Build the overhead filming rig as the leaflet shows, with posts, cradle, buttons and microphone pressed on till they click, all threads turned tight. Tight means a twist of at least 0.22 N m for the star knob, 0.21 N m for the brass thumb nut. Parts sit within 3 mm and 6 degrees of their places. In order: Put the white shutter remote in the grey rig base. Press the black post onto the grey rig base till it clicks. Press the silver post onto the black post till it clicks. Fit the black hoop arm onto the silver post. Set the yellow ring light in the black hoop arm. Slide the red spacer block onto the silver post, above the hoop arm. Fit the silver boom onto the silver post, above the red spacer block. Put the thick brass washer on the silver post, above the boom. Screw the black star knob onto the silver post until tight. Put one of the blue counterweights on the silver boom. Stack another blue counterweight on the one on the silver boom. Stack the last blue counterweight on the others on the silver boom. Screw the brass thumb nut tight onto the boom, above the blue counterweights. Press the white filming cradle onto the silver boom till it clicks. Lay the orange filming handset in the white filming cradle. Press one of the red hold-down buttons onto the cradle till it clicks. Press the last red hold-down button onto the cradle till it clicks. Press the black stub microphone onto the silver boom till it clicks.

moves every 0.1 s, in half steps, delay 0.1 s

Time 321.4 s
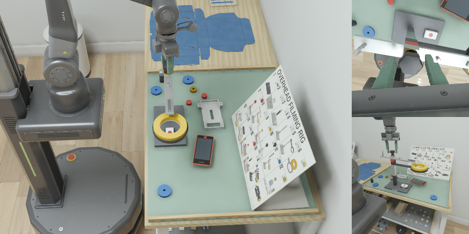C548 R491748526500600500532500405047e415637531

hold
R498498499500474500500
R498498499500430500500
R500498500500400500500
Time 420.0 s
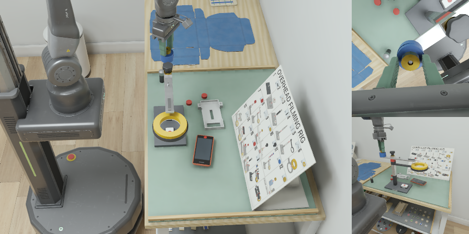C548 R490747548500600501460501409038e414637535

R498500499500416500462
R500500500500460500500
hold
hold
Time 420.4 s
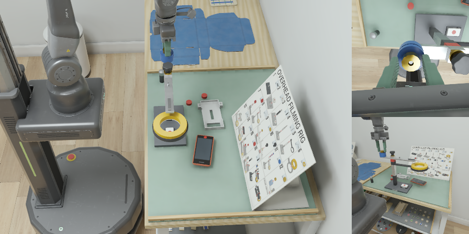C548 R490747548500600500518501402038e415637535

R498498499
hold
R499498502500524500500
R499498502500570500500
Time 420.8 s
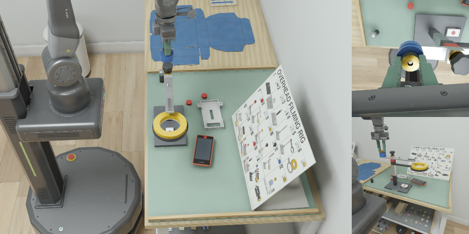C548 R490747548500600500518500402027e415637535

R499498502500600500500
R499498502500610500500
R497498501500612500500
R497498501500612500500
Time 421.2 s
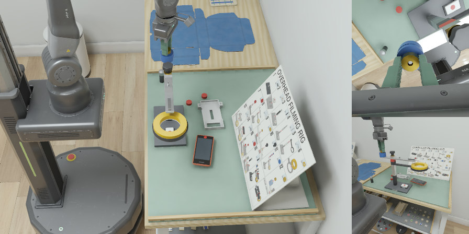C548 R490747548500600501454500411027e415637535

R500498500500610500500
R500498500500610500500
R497498501500610500500
R497498501500610500500
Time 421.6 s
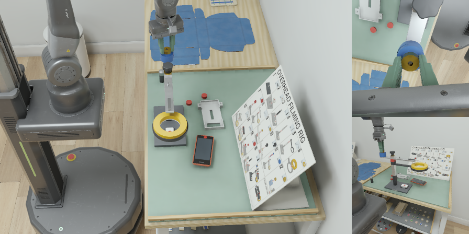C548 R490747548500600501403501475027e414637535

R497498501501610503500
R497498501501612503500
R497498501502612501500
R497498501502610501500
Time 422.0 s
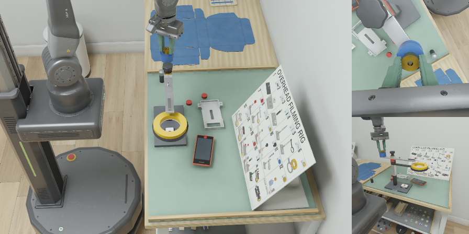C548 R490748548501600500417500556027e414637535

R497498501501610503500
R497498501502610501500
R497498501502610501500
R497498501502610501500
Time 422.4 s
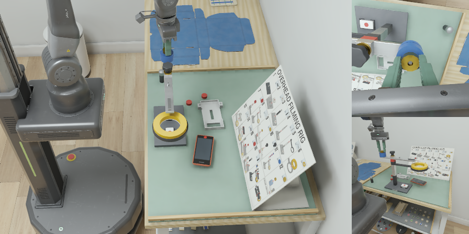C548 R490748548501600500486500599027e414637535

R497498501502610501500
R497498501502610501500
R496498502502612501500
R498498503502612501500
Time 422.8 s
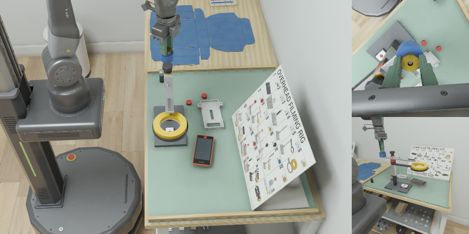C548 R490748548500600500564500577027e414637535

R499498502502610501500
R497498501503610499500
R496498502503610499500
R499498502502610501500
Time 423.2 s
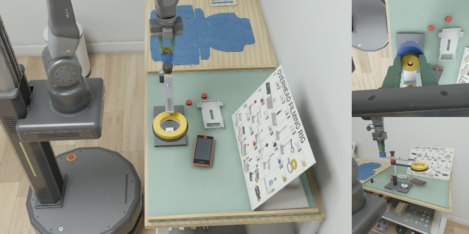C548 R490748547500600500600500503027e415637535

R499498502502610501500
R499498502501610498500
R499498502501586498500
R499498502500542500500
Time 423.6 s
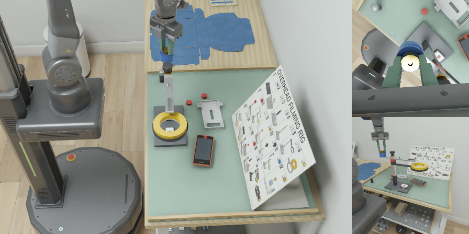C548 R490748548500600500569500427027e415637535

hold
hold
R499498502501500498511
hold
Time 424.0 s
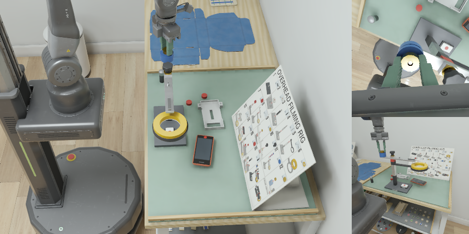C548 R490748548500600500554500416027e415637535

hold
hold
hold
hold
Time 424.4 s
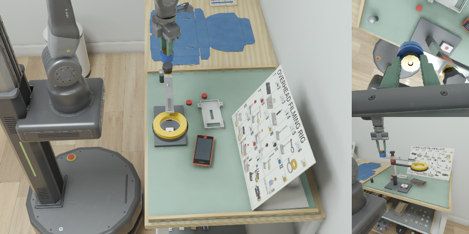C548 R490748548500600500554500416038e415637535

R498500499500490500500
R498500499500452500500
R498500499500412500500
R500500500500394500500
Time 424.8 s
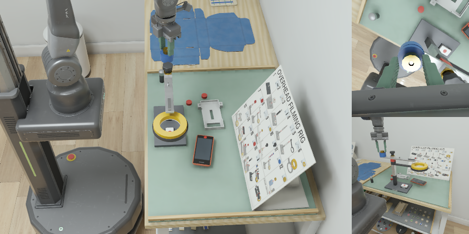C548 R490748548500600500567500425038e414637535

R500500500500390500500
R498498499500390500500
R498498499500390500500
R498500499500390500500
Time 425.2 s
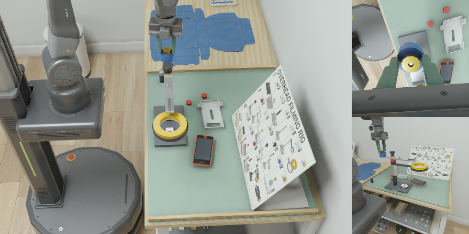C548 R490748548500600500600500498038e414637535

R500500500500390500500
R500500500500390500500
R500498500500390500500
R498498499500390500500
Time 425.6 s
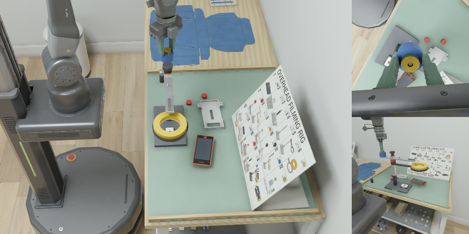C548 R490748548500600500568500573038e415637535

R498500499500390500500
R498500499500390500500
R500500500500390500500
R500500500500390500500
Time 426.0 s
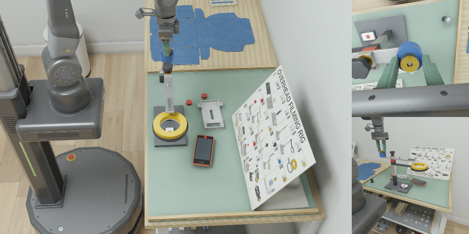C548 R490748548500600500491500600038e414637535

R498500499500390500500
R498498499500390500500
R498498499500390500500
R500500500500390500500
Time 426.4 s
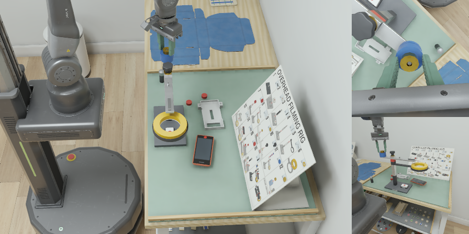C548 R490748548500600500420500560038e414637535

R500500500500390500500
R500500500501390498500
R498500499501390498500
R498498499500390500500
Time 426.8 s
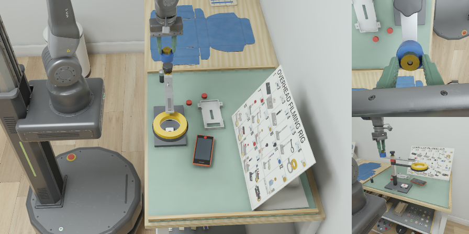C548 R490748548500600501402500480038e415637535

R500498500500388500500
R500500500500388500500
R498500499500390500500
R498500499501390498500
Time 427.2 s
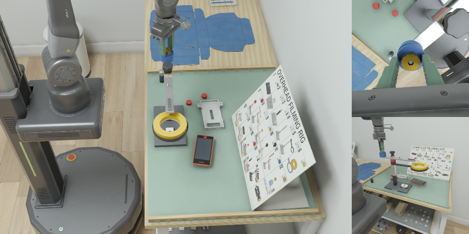C548 R490748548500600501450500413038e415637535

R498500499501398498462
R498498499500438500500
R500498500500478500500
hold
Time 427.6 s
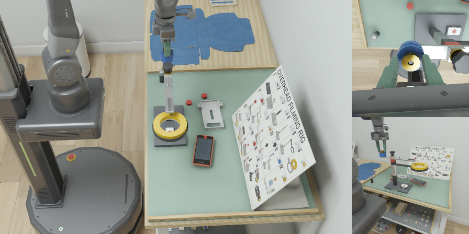C548 R490748548500600501517501401038e414637535

hold
hold
R499500502500508500500
R499500502500548500500
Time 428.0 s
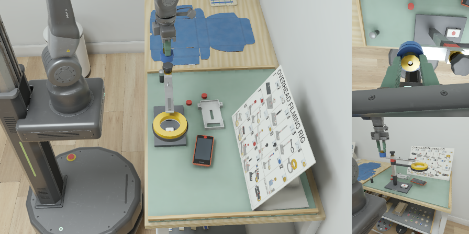C548 R490748548500600501518501402029e414637535

R499500502500588500500
R497500501500606500500
R497500501500612500500
R499500502502612501500
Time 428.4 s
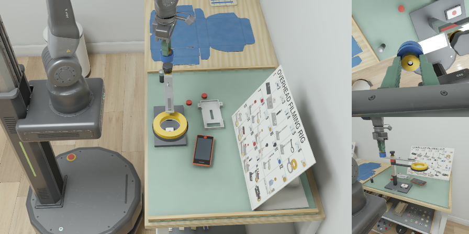C548 R490748548500600501464501407029e414637535

R500500500501610503500
R497500501501610503500
R497500501500610500500
R497500501499610502500
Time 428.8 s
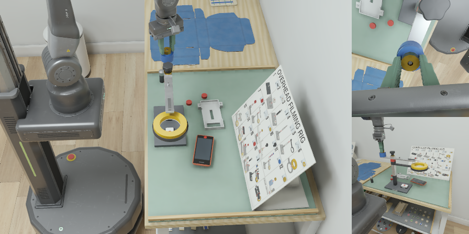C548 R490748548500600501406501465029e414637535

R498500499501612503500
R497500501501612503500
R497500501501610503500
R497500501501610503500
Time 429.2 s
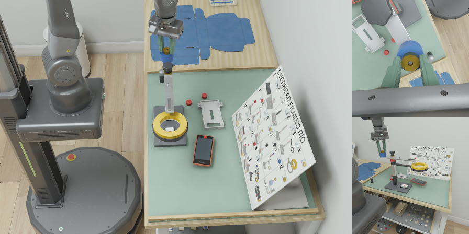C548 R490748548501600500412500547029e414637535

R497500501501610503500
R497500501502610501500
R497500501502610501500
R497500501502610501500
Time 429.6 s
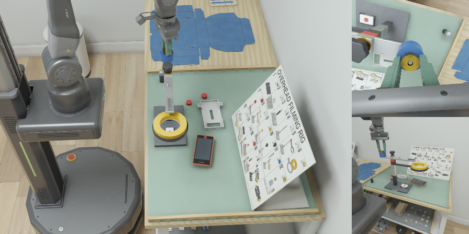C548 R490748548501600500476500597029e414637535

R497500501502612501500
R497500501502612501500
R497500501502610501500
R499500502502610501500
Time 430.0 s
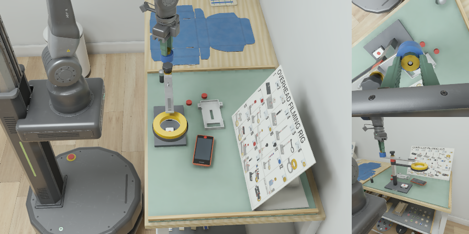C548 R490748548500600500557500582029e415637535

R499500502502610501500
R497500501503610499500
R497500501503610499500
R499500502502610501500
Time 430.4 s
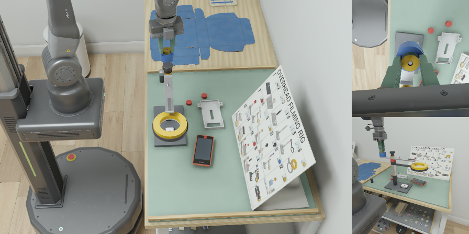C548 R490748548500600500599500513029e415637535

R499500502500612500500
R499500502500612500500
R499500502500602500500
R499500502500564500500
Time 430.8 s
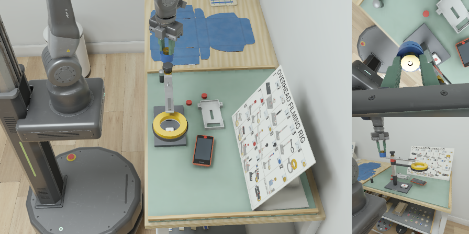C548 R490748548500600500576500435029e415637535

hold
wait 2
R499500502500500500510
R499500502500500500509
hold
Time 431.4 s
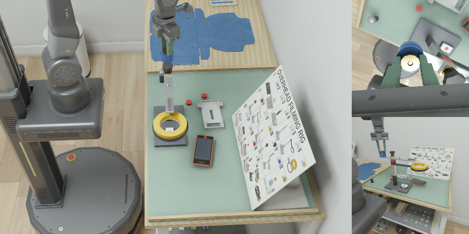C548 R490748548500600500554500416029e415637535

hold
hold
hold
R498498499500474500500
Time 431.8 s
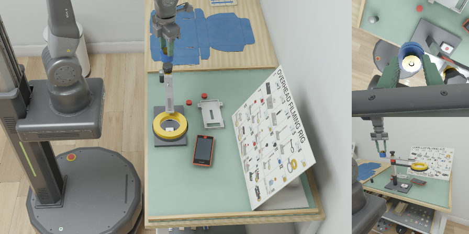C548 R490748548500600500554500416038e415637535

R498498499500430500500
R498500499500400500500
R500500500500390500500
R500500500500390500500
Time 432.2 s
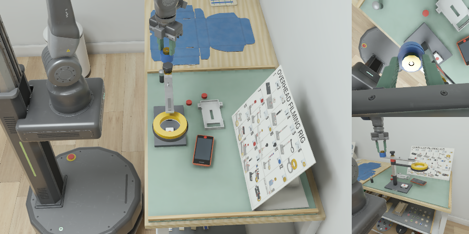C548 R490748548500600500586500448038e415637535

R498500499500390500500
R498500499500390500500
R500498500500390500500
R500498500502388501500
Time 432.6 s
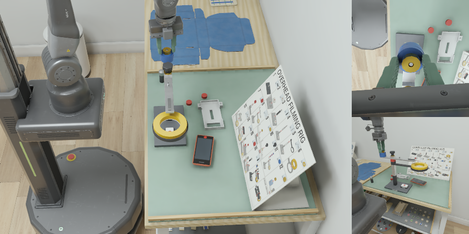C548 R490748548500600500596500529038e415637535

R498500499502388501500
R499500497500390500500
R498500499501390498500
R500500500501390498500
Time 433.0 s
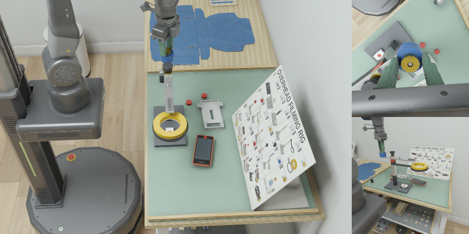C548 R490748548500600501541500591038e415637535

R500498500498390499500
R500498500498414499462
R498500499500460500500
R498500499
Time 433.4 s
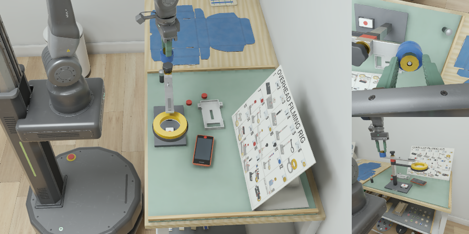C548 R490748548500600500466500594038e415637535

R498500499500500500500
hold
hold
R499500502500524500500
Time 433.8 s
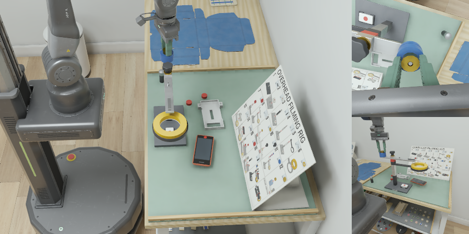C548 R490748548500600501462500593028e415637535

R499500502500568500500
R499500502500598500500
R499500502500606500500
R497500501500606500500
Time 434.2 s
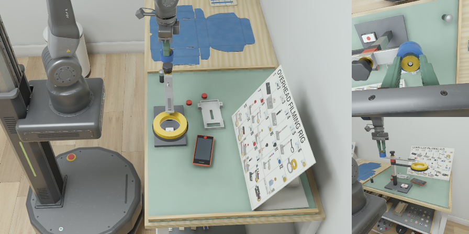C548 R490748548500600501516499599028e415637535

R497500501500608500500
R499500502502608501500
R500500500501606503500
R497500501502606501500
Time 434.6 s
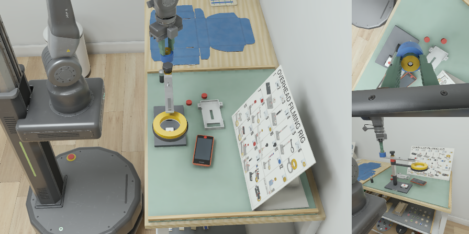C548 R490748548500600501583499556028e415637535

R497500501500608500500
R497500501499608502500
R498500499499608502500
R498500499500584500500
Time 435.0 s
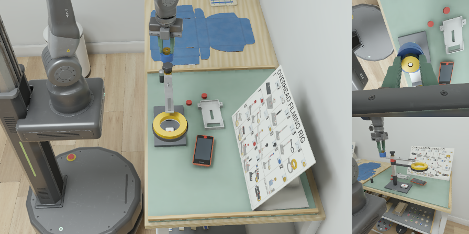C548 R490748548500600501598500479027e415637535

R498500499500540500500
hold
hold
R497500498500504500518
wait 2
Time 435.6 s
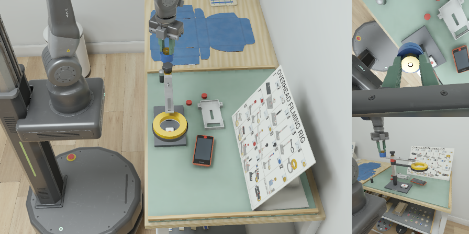C548 R490748548501600501588500453027e415637535

hold
hold
hold
R500496500
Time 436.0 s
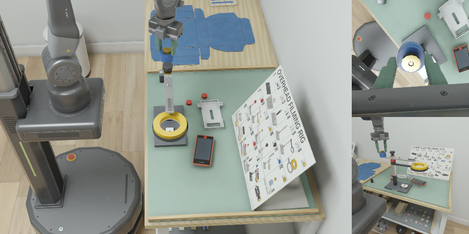C548 R490748548500600501588500452045e415637535

R500486500
R501474498500500500540
R516464494500498500540
R535462487500496500540
